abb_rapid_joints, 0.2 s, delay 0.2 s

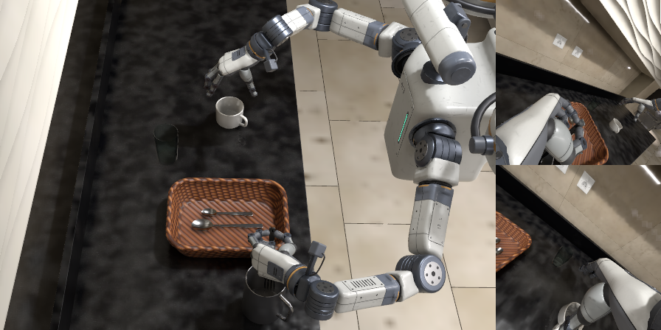R joints 79 43 -63 105 -124 90 -127, 512 -142 211, 0 0 -100, 100 0 0, 96, tips 15 -12 123, 21 106 124, 4 106 125, -13 107 122, -28 104 102. L joints 18 62 10 73 125 -84 9, 431 329 241, -11 -93 -34, -99 11 2, 2, tips 18 -35 106, 18 -57 108, 6 -45 63, -10 -43 55, -22 -42 51. Torso joints 642. Camera 578 1192 1457, -6 -65 -75, -100 3 6
T_ROB_R: MoveAbsJ [79.2,43.0,-62.5,105.1,-123.9,90.5,-126.5], vmax, fine, tool0;
T_ROB_R: g_MoveTo 96.0;
T_ROB_R: Set_thumb [14.9,-12.0,123.1];
T_ROB_R: Set_index [21.1,105.6,124.2];
T_ROB_R: Set_middle [3.9,106.3,125.3];
T_ROB_R: Set_ring [-12.6,106.7,121.6];
T_ROB_R: Set_little [-28.1,104.4,102.2];
T_ROB_L: MoveAbsJ [18.0,61.5,9.9,73.1,124.5,-83.9,8.7], vmax, fine, tool0;
T_ROB_L: g_MoveTo 1.6;
T_ROB_L: Set_thumb [17.9,-34.7,106.4];
T_ROB_L: Set_index [18.4,-57.3,107.8];
T_ROB_L: Set_middle [6.3,-45.3,62.7];
T_ROB_L: Set_ring [-10.4,-43.1,55.5];
T_ROB_L: Set_little [-22.1,-41.8,50.6];
Set_torso [642.2];

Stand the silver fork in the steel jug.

T_ROB_R: MoveAbsJ [79.2,43.0,-62.5,105.1,-124.0,90.4,-126.5], vmax, fine, tool0;
T_ROB_L: MoveAbsJ [14.7,59.2,8.6,71.0,123.8,-82.6,2.4], vmax, fine, tool0;
T_ROB_L: g_MoveTo 0.0;
T_ROB_L: Set_thumb [19.6,-51.5,96.5];
T_ROB_L: Set_index [21.6,-41.7,97.7];
T_ROB_L: Set_middle [6.3,-45.5,62.8];
T_ROB_L: Set_ring [-10.6,-43.4,55.3];
T_ROB_L: Set_little [-21.7,-41.8,50.5];
